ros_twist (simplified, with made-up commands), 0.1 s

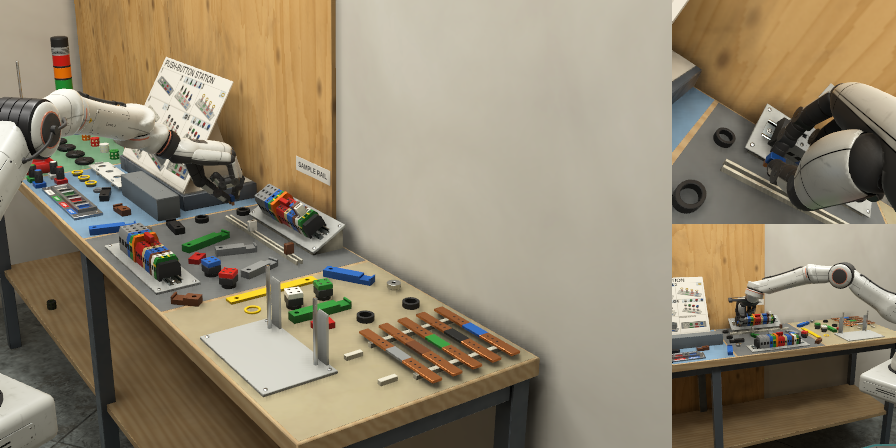R 915 172 853, 27 -14 -95, 84 -44 31, 0, tips 30 73 171, 34 98 177, 9 61 105, -14 57 94, -30 56 85. Base. Camera -608 -1182 1532, 78 53 -34, 56 -83 0

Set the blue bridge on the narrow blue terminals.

twist: {linear: {x: -0.175, y: -0.023, z: 0.127}, angular: {x: -0.02, y: 0.04, z: 0.00}}
gripper: {position: 0.000}
thumb: {thumb_x: 0.000, thumb_y: 0.000, thumb_z: 0.000}
index: {index_x: 0.000, index_y: 0.000, index_z: 0.000}
middle: {middle_x: 0.000, middle_y: 0.000, middle_z: 0.000}
ring: {ring_x: 0.000, ring_y: 0.000, ring_z: 0.000}
little: {little_x: 0.000, little_y: 0.000, little_z: 0.000}
cmd_vel: {linear: {x: 0.000, y: 0.000}, angular: {z: 0.00}}
